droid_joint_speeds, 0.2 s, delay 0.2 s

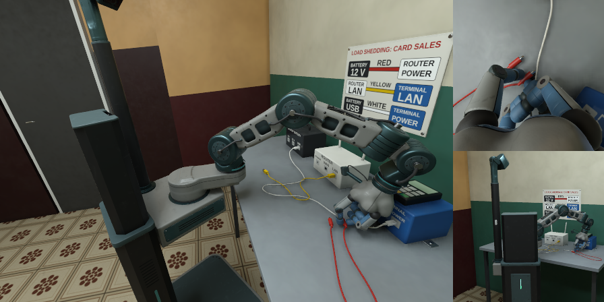R joints 31 36 52 69 -8 82 -13, 370 -440 14, -13 36 -92, 66 -66 -35, 4, tips 0 -23 158, -22 0 96, 0 0 150, 16 0 128. Torso joints 547. Base. Camera -195 -624 497, 54 75 -39, 78 -61 -10

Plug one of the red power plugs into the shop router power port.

[0.00, 0.02, -0.10, -0.05, -0.15, 0.16, 0.13, 1.00, 0.000, 0.000, 0.000, 0.000, 0.000, 0.000, 0.000, 0.000, 0.000, 0.000, 0.000, 0.000, 0.000, 0.000, 0.000, 0.00]
